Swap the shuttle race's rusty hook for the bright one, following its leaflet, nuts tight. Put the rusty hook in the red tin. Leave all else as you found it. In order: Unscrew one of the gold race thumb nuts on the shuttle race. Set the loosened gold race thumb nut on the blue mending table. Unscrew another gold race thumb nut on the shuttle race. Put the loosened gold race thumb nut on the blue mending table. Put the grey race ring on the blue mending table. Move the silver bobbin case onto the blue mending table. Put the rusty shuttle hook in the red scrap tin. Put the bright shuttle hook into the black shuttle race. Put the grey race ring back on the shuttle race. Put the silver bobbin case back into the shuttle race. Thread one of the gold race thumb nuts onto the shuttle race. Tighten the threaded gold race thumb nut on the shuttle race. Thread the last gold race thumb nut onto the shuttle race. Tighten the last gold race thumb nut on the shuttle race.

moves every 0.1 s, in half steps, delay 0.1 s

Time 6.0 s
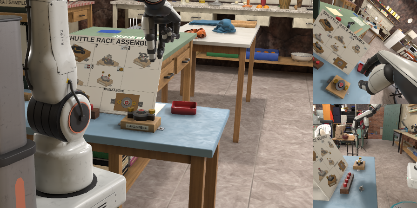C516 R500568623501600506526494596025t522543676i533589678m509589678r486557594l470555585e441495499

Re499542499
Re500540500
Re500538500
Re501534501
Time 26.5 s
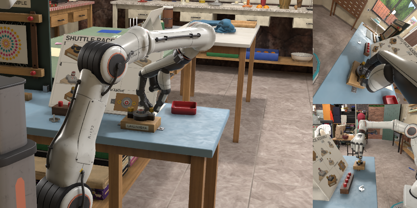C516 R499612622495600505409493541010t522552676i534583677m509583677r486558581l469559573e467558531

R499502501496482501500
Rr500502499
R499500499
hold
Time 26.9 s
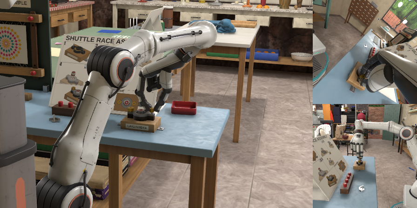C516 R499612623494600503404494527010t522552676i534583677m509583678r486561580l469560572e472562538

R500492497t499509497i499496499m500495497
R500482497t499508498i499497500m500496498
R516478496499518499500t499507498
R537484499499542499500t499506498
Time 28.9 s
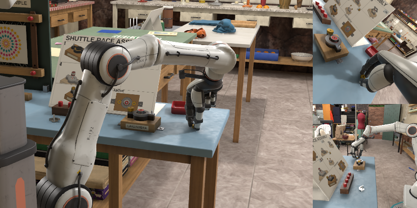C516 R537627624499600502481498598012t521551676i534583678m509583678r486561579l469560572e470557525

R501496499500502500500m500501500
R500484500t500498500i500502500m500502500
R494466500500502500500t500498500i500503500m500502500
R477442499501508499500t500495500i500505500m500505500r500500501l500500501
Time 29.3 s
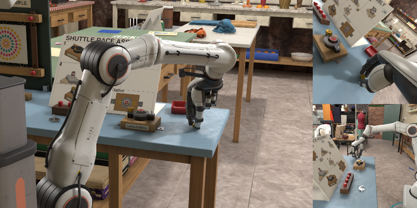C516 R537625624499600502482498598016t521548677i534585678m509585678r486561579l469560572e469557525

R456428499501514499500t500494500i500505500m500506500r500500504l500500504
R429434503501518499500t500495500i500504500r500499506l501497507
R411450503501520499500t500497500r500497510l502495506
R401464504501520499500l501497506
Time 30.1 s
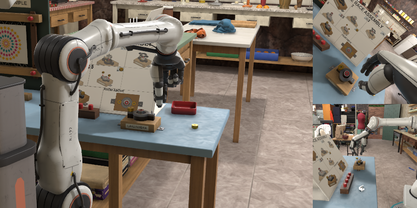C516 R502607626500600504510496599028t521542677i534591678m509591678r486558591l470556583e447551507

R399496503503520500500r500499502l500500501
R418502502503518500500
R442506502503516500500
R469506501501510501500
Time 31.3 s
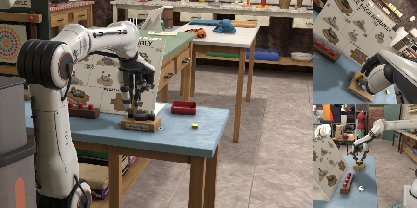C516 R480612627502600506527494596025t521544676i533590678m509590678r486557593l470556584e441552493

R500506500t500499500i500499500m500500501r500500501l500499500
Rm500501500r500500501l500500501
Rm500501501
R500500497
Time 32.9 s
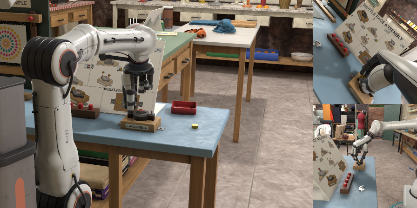C516 R481613627500600506487494599010t523551676i534582678m509582678r486557590l470556582e442551499

R503500500500438503500r500500496
R501500499500450503500r500501496l501501497
R501500499499476501500t499512496i499494498m500494498r500501496l500501497
hold
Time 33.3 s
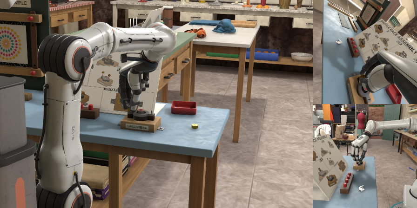C516 R481613627497600506449493586010t523551676i533582678m508581677r486557586l470557577e448551510

R500500500499500501500t498512496r500501496l500501497
hold
Rt499507498i499497499m500497499r500500499l500500499
Rt500501500i500499500m500499500r500499502l500499501
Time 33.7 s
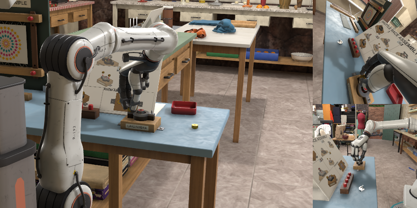C516 R481613627497600506449494585010t523551676i533582678m508581677r486558582l470558574e449551511

R500498497500514500500t500499500i500501500m500501500l500499502
R499496499500538500500t500499500i500502500m500502500
R497492497500556500500t500498500i500503500m500503500
R497492497501560499500i500503500m500503500
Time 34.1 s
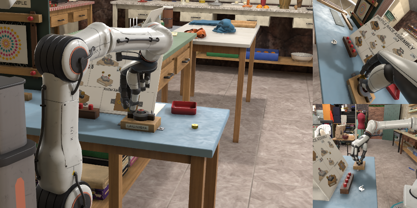C516 R481613627497600505466494594014t522548676i534584678m508584678r486557584l469557576e447551508

R497494497501556499500t501498500
R499500499500552497500t500499500i500502500m500503500r500500502l501500502
R499502499502550496500t499499500r500501505l501499505
R497500500503548497500t499499500r500500506l501499505
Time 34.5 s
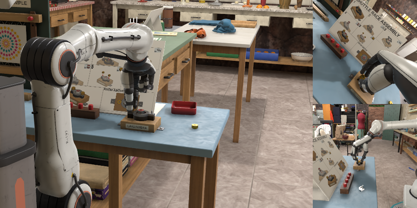C516 R480613627499600505507495600019t523547676i534587678m508587678r486557585l470557577e441551498

R485498508503534497500t499499500r499500506l500499506
R468498518500514497500t499499500m501500500r499500503l500500502
R481498518r500500503l500500503
R517498509r500500502
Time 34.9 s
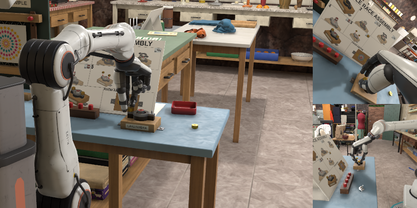C516 R476613630501600505527494596021t522546676i534587678m509588678r486557591l469556583e441552494

R538500495
R543500482r500500501
R534500475t495502500
R511500474t495504499
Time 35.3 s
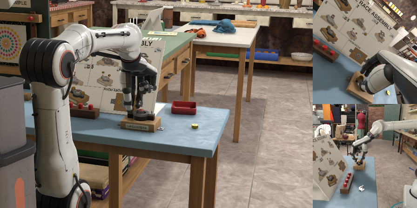C516 R483613628501600505527495596023t523543677i534587678m509588678r486557593l470556584e441551496

R485498478t499501500
R468498489
R457500501500500500500
R457502512i499494499
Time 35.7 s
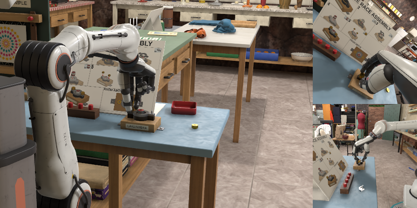C516 R480613625502600506527493596024t521545677i534591679m509589678r486557593l470556584e440552491

R468502521m500497499
R488504525i500499500m500495499
R512502519i500501500m500496499
R532498509m500499500
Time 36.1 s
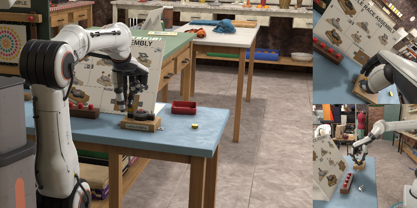C516 R475613630502600506527494596021t521545677i533587678m509588678r486557593l470556584e441552493

R541498495m500501500
R543500482
R531500474
R511500474t496505499
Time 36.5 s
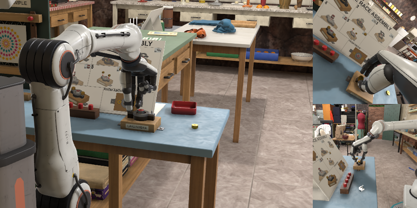C516 R483613628501600506527494596024t522543677i533588678m509588678r486557593l470556584e441551495

R487498480t499502500
R468498489t501500500
R457500501t501499500i500496499
R457500512i500494499
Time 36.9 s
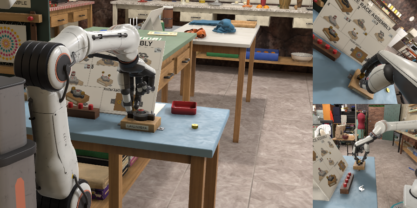C516 R480613625502600507527493596024t521545677i534591679m509589678r486557593l470556584e440552491

R468502521m500497499
R486504523i500499500m500495499
R512502519i500501500m500496499
R532498509m500499500
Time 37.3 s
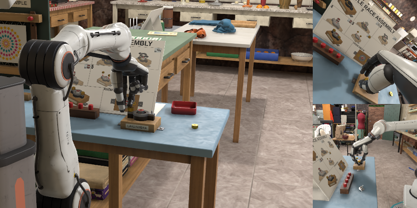C516 R475613630502600506527494596021t521545677i534587678m509588678r486557593l470556584e441552493

R541498495
R543498482m500501500
R534500475t495503499
R511500474
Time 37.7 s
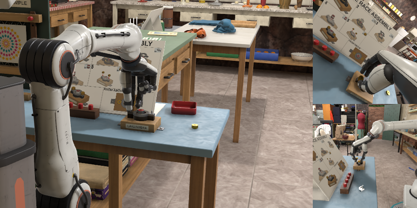C516 R483613628501600506527494596024t523542677i534588678m509588678r486557593l470556584e441551495

R484498479
R468498489
R457500501t501500500
R456500514i499494498
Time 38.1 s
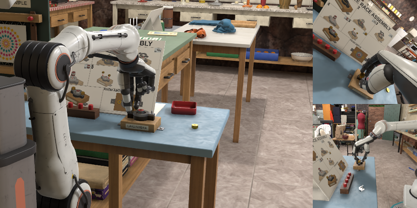C516 R480613625502600507527493596024t521545676i534592679m509589678r486557593l470556584e440552491

R466502523
R489504524i500499500m500495499
R513502518i500501500m500496499
R532498509i500501501m500499500
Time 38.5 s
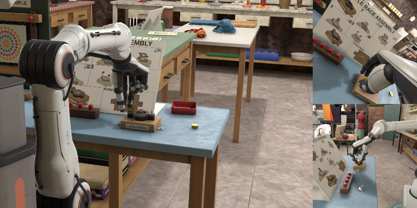C516 R475613630502600506527494596021t521545676i534587678m509588678r486557593l470556584e441552493

R541498495
R542498481m500501500
R531500474t494503500
R511500474t495504499
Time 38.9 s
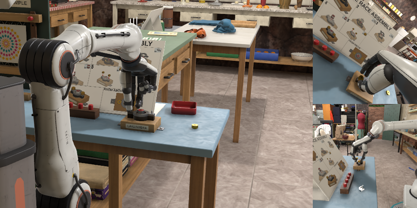C516 R483613628501600506527494596024t523543677i533588678m509587678r486557594l470556584e441551495

R487500480t499501500
R466498490
R456500502
R457500512t501500500i500493498
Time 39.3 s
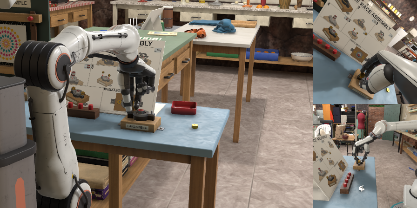C516 R480613625502600507527493596024t521545677i534592679m509589678r486557594l470556584e440552491

R468500521
R486502523i500499500m500494499
R512500519i500501500m500495499
R532500509m500499500
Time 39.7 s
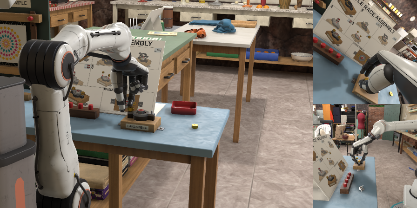C516 R475613630502600506527494596021t521545677i534587678m509588678r486557594l470556584e441552493

R541498495m500501500
R543498482
R532500476t495502499
R511500474t496504499
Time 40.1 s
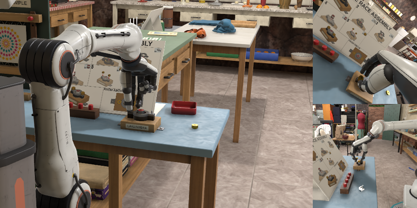C516 R483613628501600506527494596024t523543677i534588678m509588678r486557594l470556584e441551495

R485500478
R466498490t500501500
R456500502t501500500
R457500512i499494499
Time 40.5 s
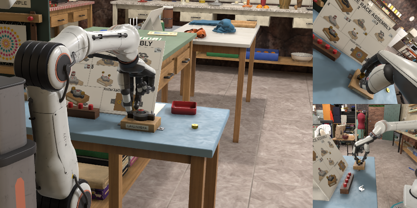C516 R480613625502600507527493596024t521545676i534591679m509589678r486557594l470556584e440552491

R480502513
R518502505i499500500m500494498
R533500497i500501500m500494498
R519500497
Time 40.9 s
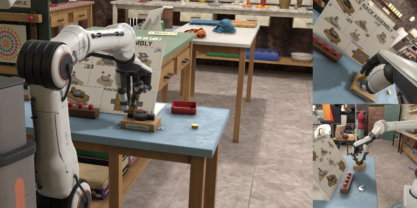C516 R479613627502600506527494596022t521545676i533587678m509589678r486557594l470556584e441552492

Rm500499500
Rm500501501
Rm500502501
R487498506
R468498518
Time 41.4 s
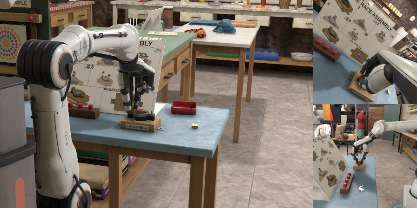C516 R480613627502600506527494596021t521545676i534588678m509587678r486557594l470556584e441552493

R481500520
R517500509
R540498493
R542498481
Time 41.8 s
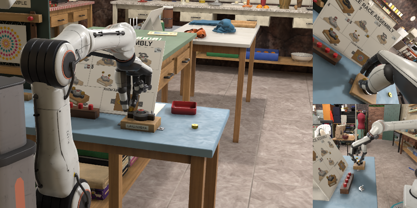C516 R479613630501600506527494596023t525544677i534588678m509588678r486557594l470556584e442551495

R532500476t495503499
R511500474t495504499
R487498480t499502500
R468498489t500500501
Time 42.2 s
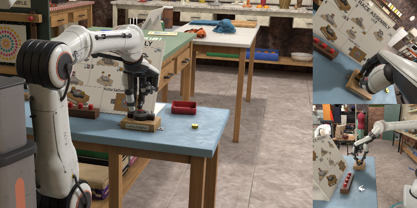C516 R483613626501600506527493596023t520545676i534590678m509588678r486557594l470556584e440552493

R457500501t501500500i500496499
R457500512i499494499
R466500523
R486502523i500499500m500493498
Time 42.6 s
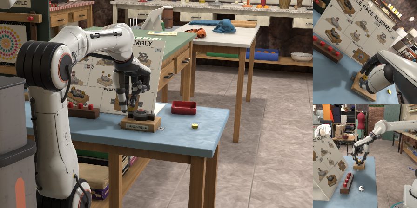C516 R476613627502600506527493596023t521546676i534587678m509593679r486557594l470556584e440552491

R513500518i500501500
R532500509m500499499
R543498496m500501500
R543500482t499500500
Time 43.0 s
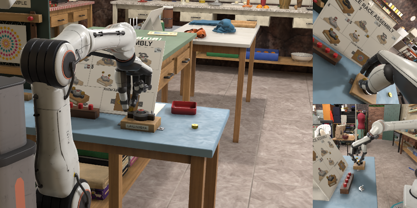C516 R479613630501600506527494596022t525544677i534588678m509587677r486557594l470556584e442551495

R531500474
R511500474t495504499
R487498480t499502500
R468498489t500501500
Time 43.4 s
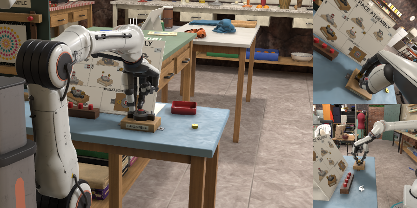C516 R484613626501600506527493596023t520545676i534590678m509588678r486557594l470556584e440552493

R456500502t501500500i500495499
R456500514
R480502513
R520502504m501493498
